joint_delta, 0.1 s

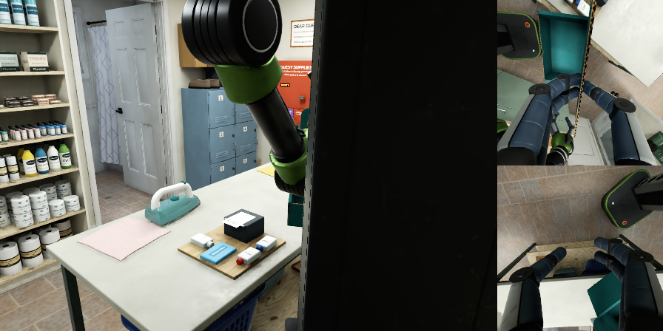R joints 10 1 131 -16 -95 -162, 460 -321 326, 0 0 -100, -82 57 0, 40, tips 0 -29 146, 12 28 146, -12 28 146. L joints -37 31 128 -27 -110 -168, 506 -19 525, 21 -1 -98, 97 -8 21, 0, tips 0 9 145, 12 -5 146, -12 -5 146. Torso joints 841. Base. Camera -483 142 671, 95 8 -29, 9 -100 0

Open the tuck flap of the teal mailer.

R500501499500500500501t500500500i500500500m500500500 L500501499500500500500t500486494i500518489m500517491 B543456532
